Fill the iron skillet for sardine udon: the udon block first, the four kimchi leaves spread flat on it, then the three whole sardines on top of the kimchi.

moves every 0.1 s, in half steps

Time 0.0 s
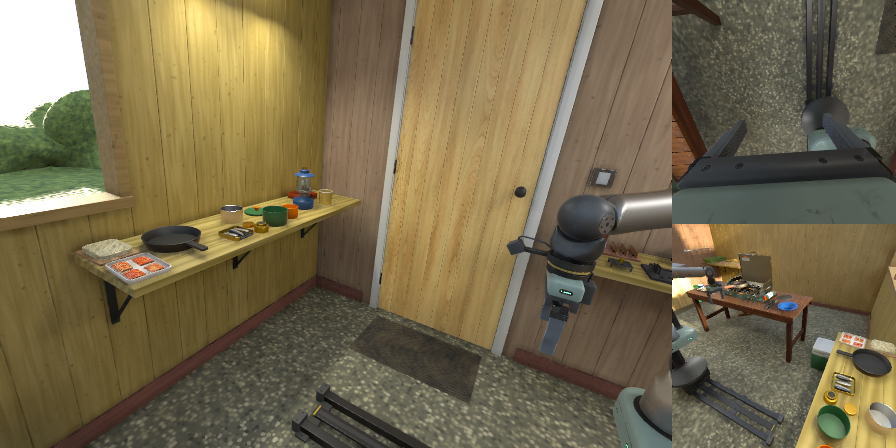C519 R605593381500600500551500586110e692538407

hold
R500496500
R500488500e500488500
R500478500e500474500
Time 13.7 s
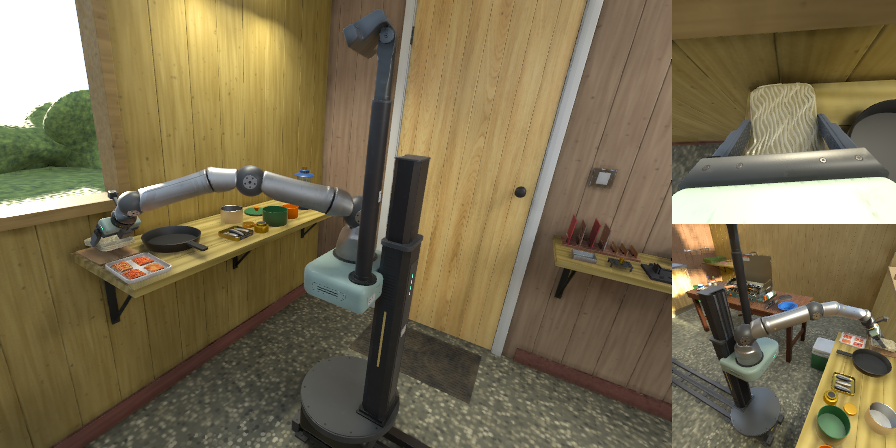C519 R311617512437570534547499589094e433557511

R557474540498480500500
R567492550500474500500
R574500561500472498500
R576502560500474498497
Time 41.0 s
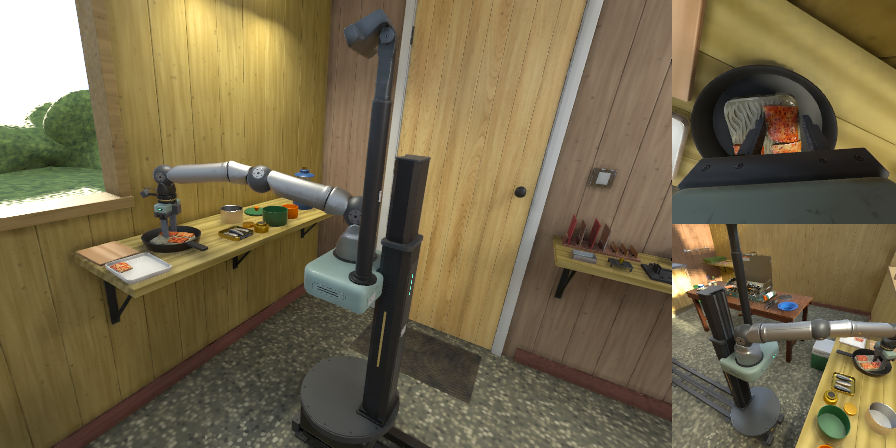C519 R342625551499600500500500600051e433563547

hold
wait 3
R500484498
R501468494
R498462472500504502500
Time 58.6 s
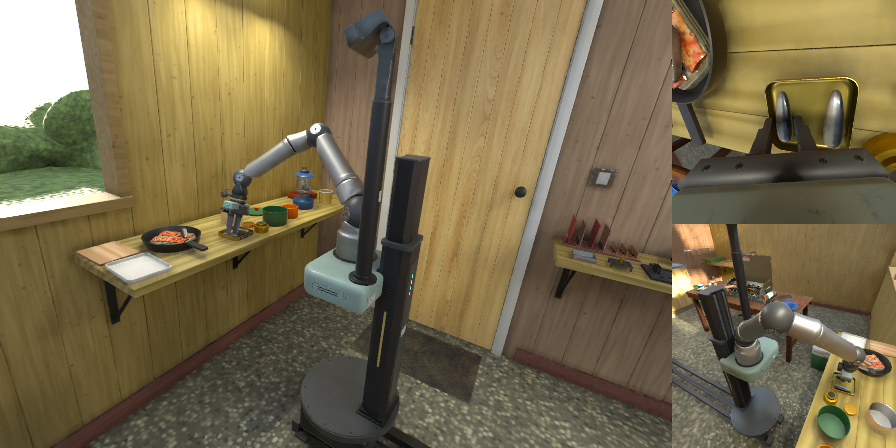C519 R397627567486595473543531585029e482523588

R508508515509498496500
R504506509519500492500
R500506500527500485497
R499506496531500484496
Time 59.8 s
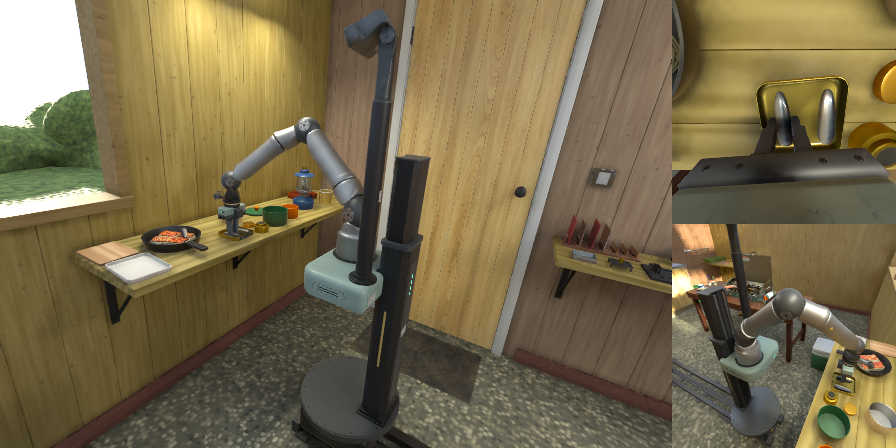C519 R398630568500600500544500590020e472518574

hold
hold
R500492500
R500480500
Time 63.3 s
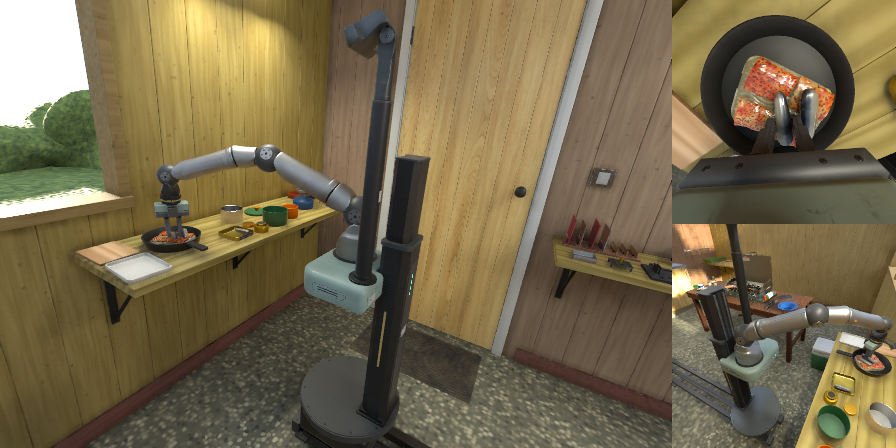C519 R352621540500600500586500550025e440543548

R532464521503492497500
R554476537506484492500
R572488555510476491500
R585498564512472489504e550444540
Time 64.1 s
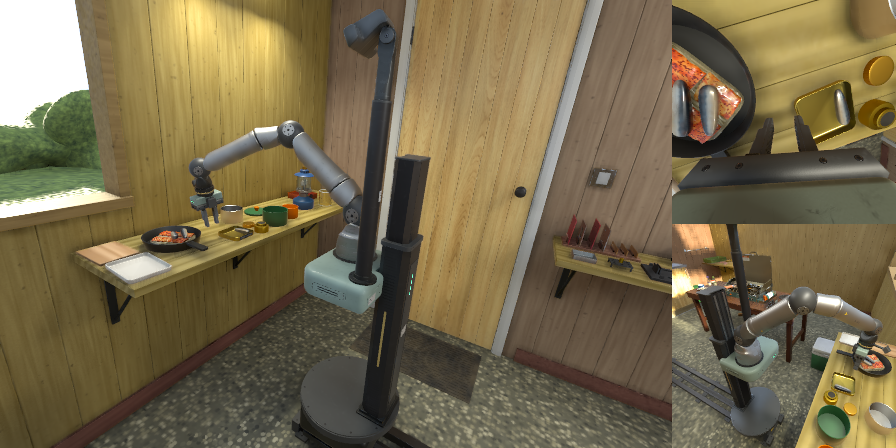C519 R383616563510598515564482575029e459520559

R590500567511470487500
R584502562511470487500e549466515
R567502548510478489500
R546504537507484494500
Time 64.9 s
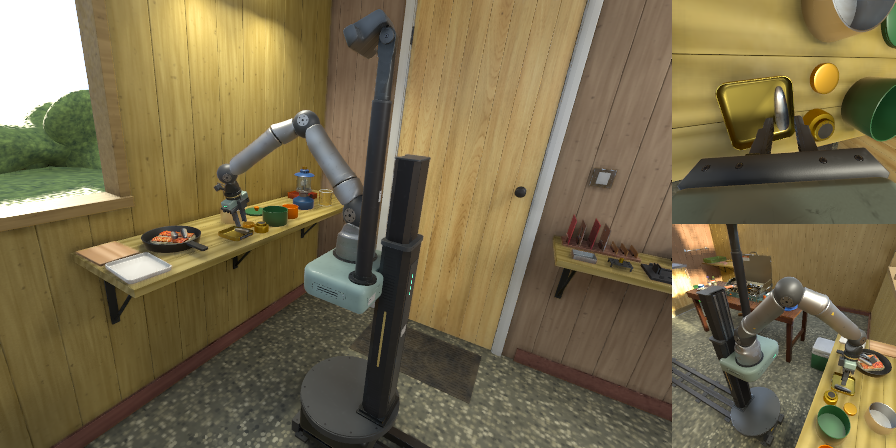C519 R404619580514595528542469585029e471512563

hold
R500500500
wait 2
R499510506
R498522511
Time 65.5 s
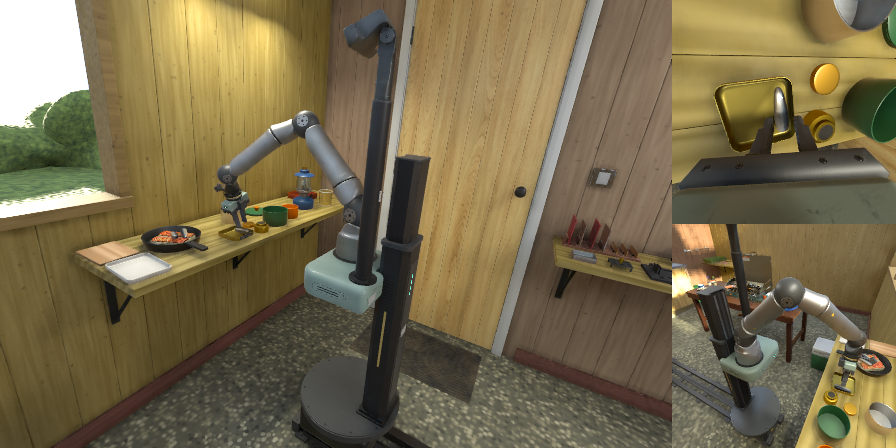C519 R404621581514595528542469585029e471513564

R498528511
R501526506
R500522502
R500522498
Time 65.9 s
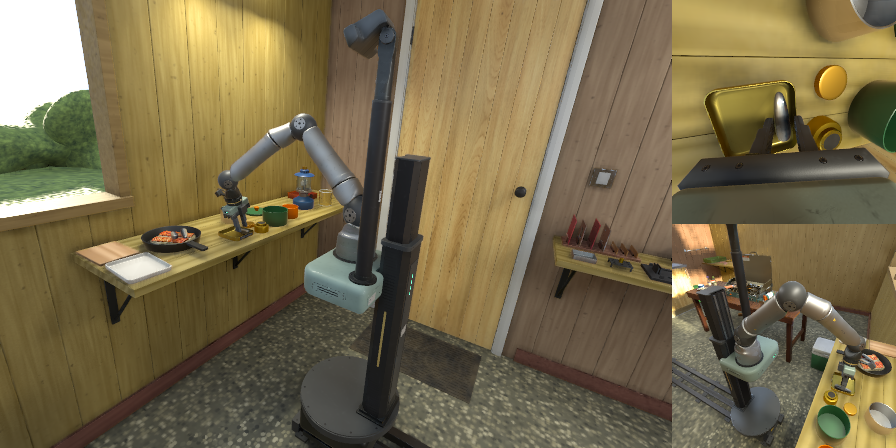C519 R404626582514595528542469585029e468515565

R495516489496500501500
R492510483491500504500
R493506489481500508500
R500506498473500515497
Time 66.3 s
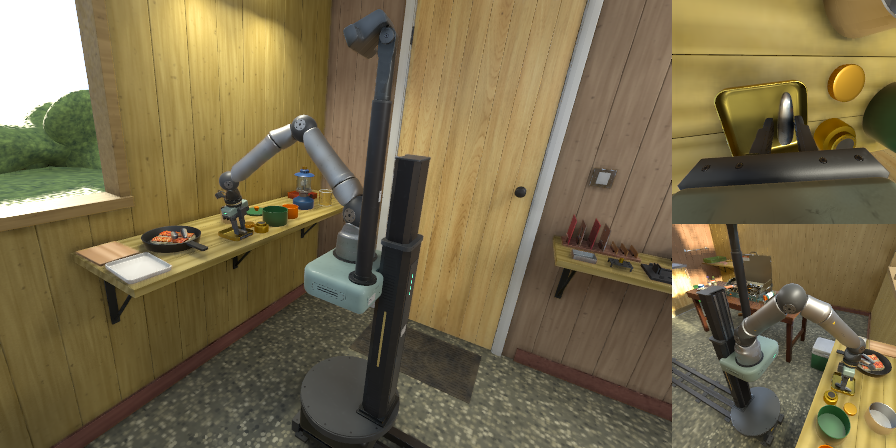C519 R403629579509598518543480588029e469516568

R503506503469500516496e544506557
R500506502469500516500
R498504500480500511497
R500500500
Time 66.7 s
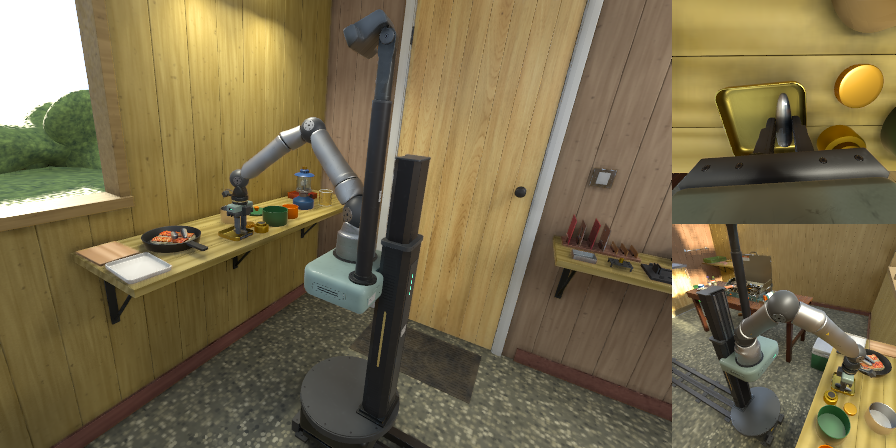C519 R403630580500600500544500590022e476518578

R500500498500500500497
hold
hold
R500494500
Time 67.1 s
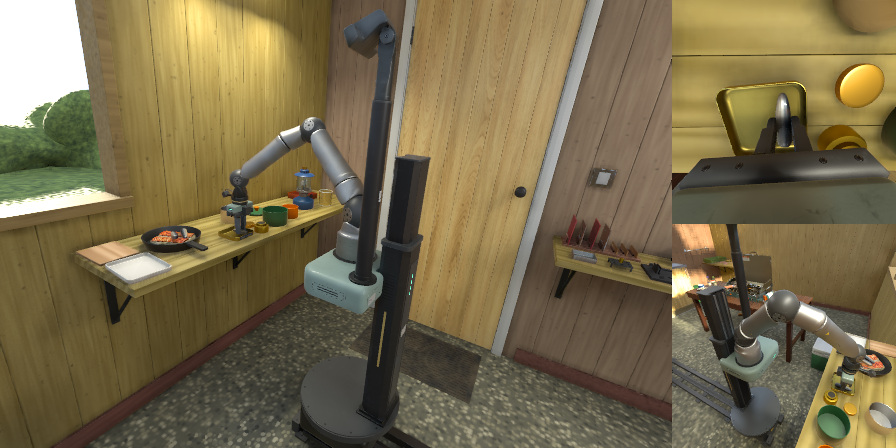C519 R403630580500600500544500590020e476518578

R502482500
R501458498
R499440494500502500500
R477440481500508500500
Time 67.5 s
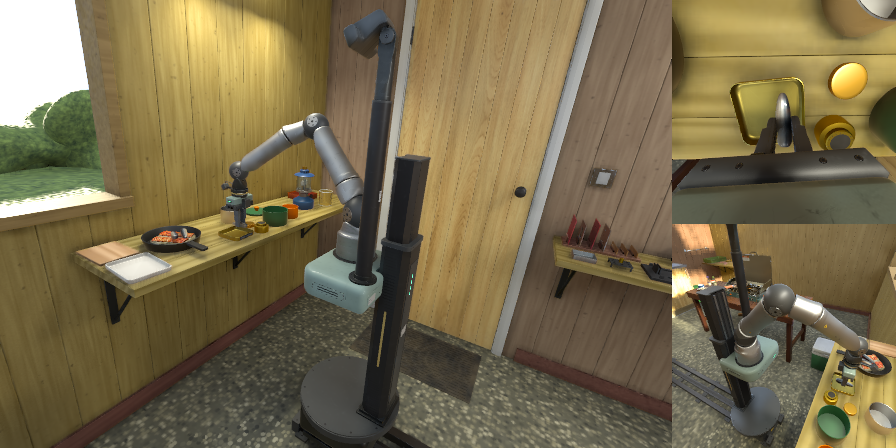C519 R403620579500600500546500589020e479514576

R453452466500514500500
R429474451500518500500
R418492447500522500500
R413500444500524500500e433540477
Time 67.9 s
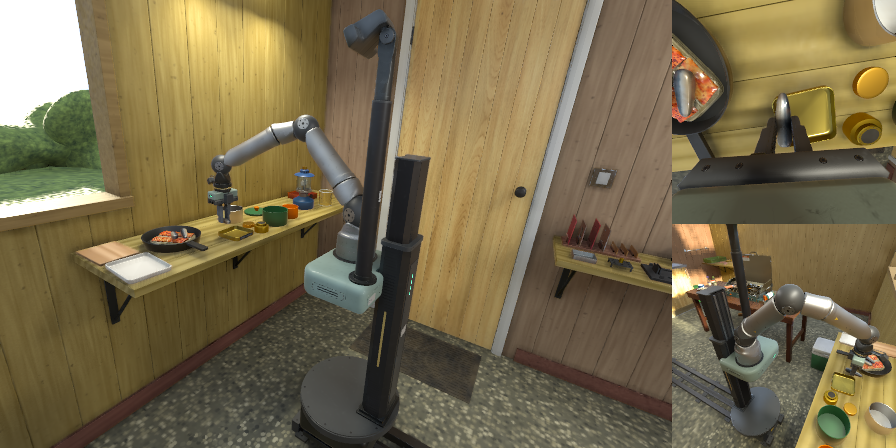C519 R387615568500600500558500581020e470516569

R413500444500524500500
R413500444500522500500
R413500442500522500500
R415500444500524502500
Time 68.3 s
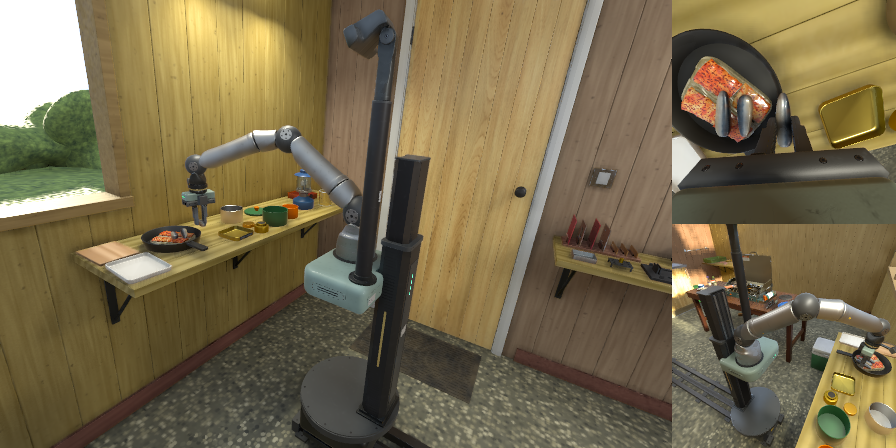C519 R368615555501600500572499569020e455527562

R415500446500522502500
R413500444500522500500
R413500446500522500500
R428502455500522502500
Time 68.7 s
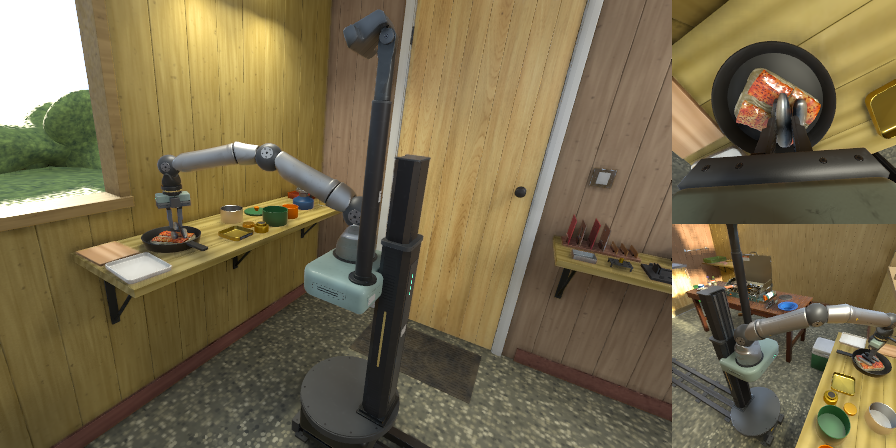C519 R349615543501600500583499556020e440543549

R445502466500518502500
R462508476500510502500
R474516484500504502500
hold
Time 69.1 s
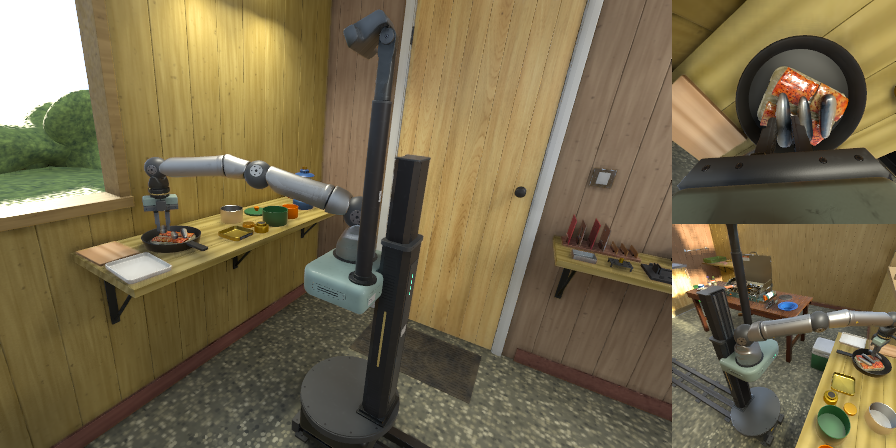C519 R342617538501600500586500550020e433557539

R496504499
hold
hold
hold
hold
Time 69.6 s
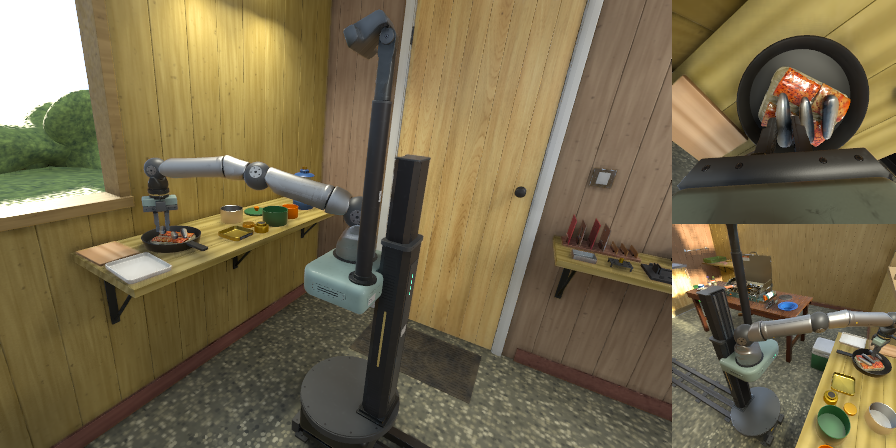C519 R342617538500600500586500550020e432558538

R500510500
R500520500
R500526500
R500524500500500500505
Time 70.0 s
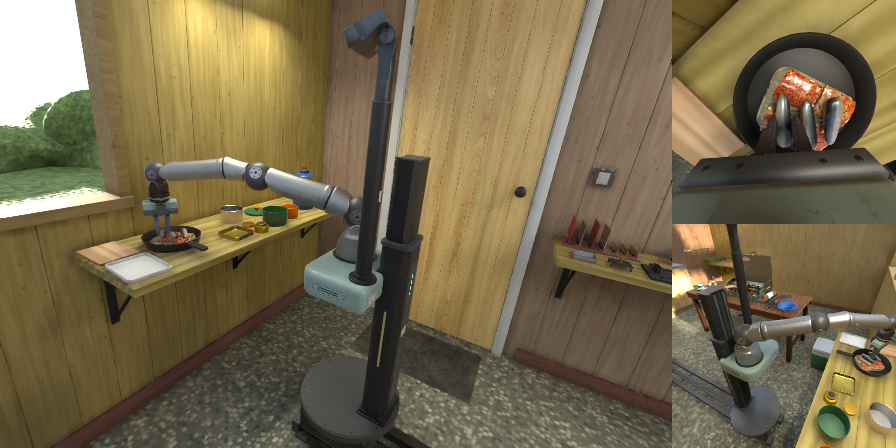C519 R342621538500600500586500550020e432559539

R500514500
R500504500
hold
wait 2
R500484500
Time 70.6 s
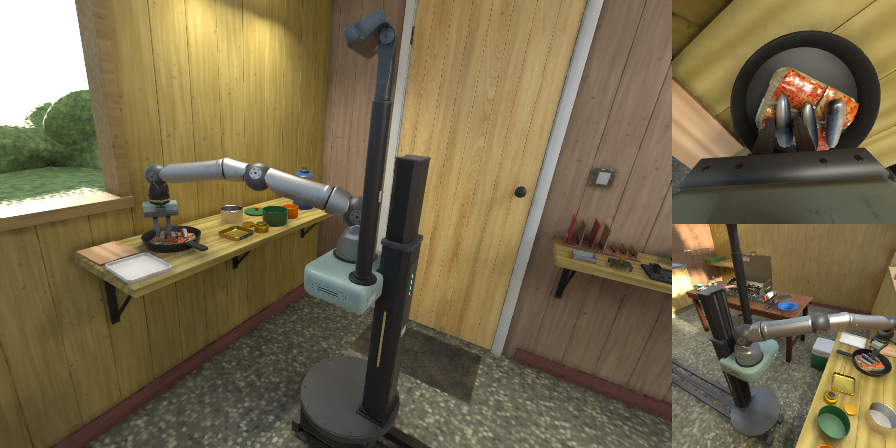C519 R342623538500600500586500550025e432559539

R502466500
R514442499
R528426498
R547418497e543402533
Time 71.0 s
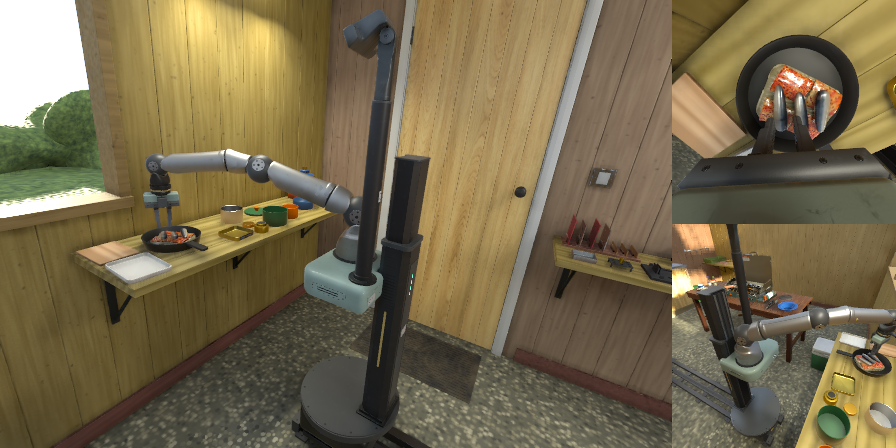C519 R345611538500600500586500550025e435549540

R559422496500500500540
R563426496500500500540
R560432494500500498540
R545450498500500498540
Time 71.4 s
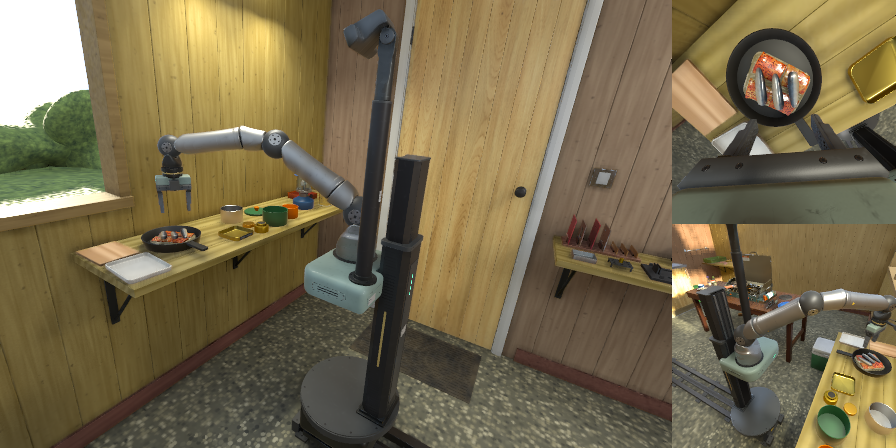C519 R358595537500600501586500550077e448528546

R528468498498500500533
R512486497
R504494499
hold
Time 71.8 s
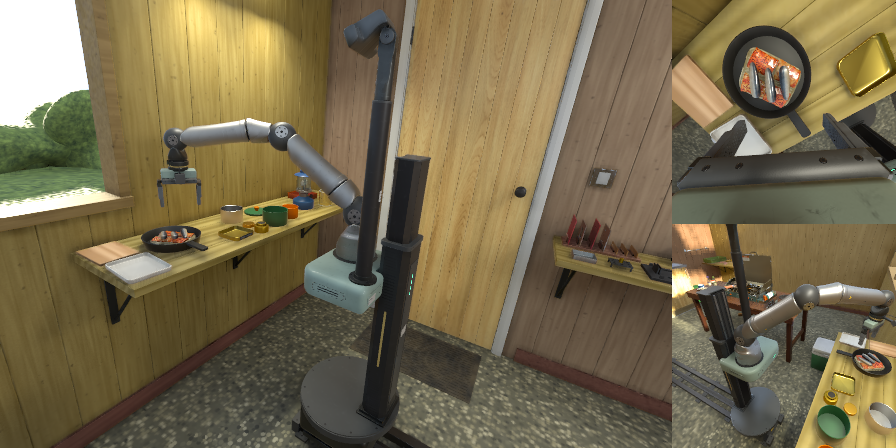C519 R362590537500600500586500550110e452523547

hold
hold
hold
hold
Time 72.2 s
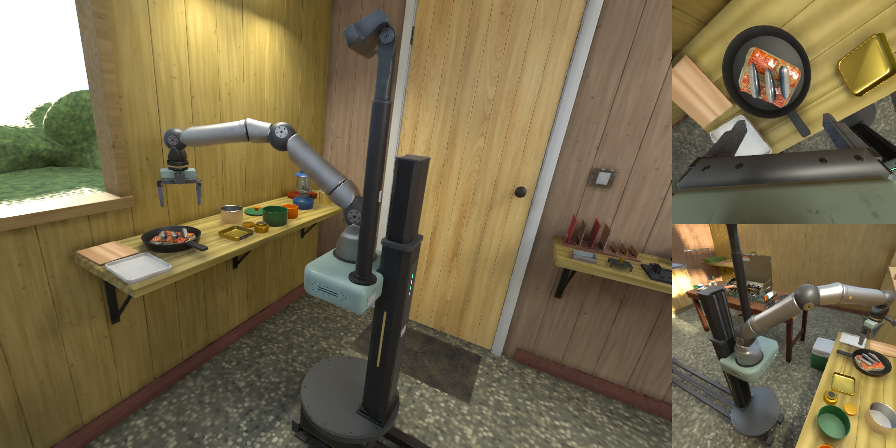C519 R362590537500600500586500550110e452523547

hold
hold
hold
hold
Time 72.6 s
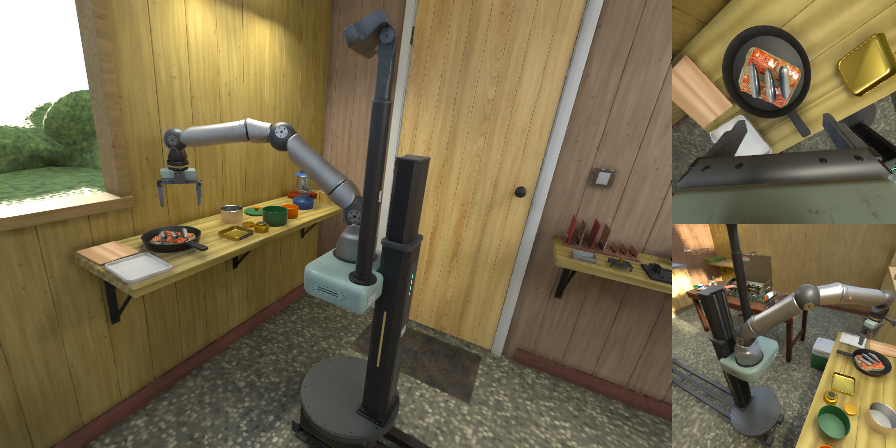C519 R362590537500600500586500550110e452523547

done
